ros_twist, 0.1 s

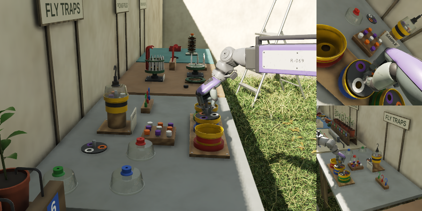R 445 -380 101, -12 -1 -99, 99 9 -13, 0, tips 15 39 122, 16 61 122, 7 32 70, -7 29 64, -17 31 57. Base. Camera 598 880 521, 3 -95 -30, -100 -4 0

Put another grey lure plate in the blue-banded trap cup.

twist: {linear: {x: -0.010, y: 0.004, z: -0.040}, angular: {x: 0.02, y: -0.30, z: 0.01}}
gripper: {position: 0.000}
thumb: {thumb_x: 0.000, thumb_y: 0.000, thumb_z: 0.000}
index: {index_x: 0.000, index_y: 0.000, index_z: 0.000}
middle: {middle_x: 0.000, middle_y: 0.000, middle_z: 0.000}
ring: {ring_x: 0.000, ring_y: 0.000, ring_z: 0.000}
little: {little_x: 0.000, little_y: 0.000, little_z: 0.000}
cmd_vel: {linear: {x: 0.000, y: 0.000}, angular: {z: 0.00}}
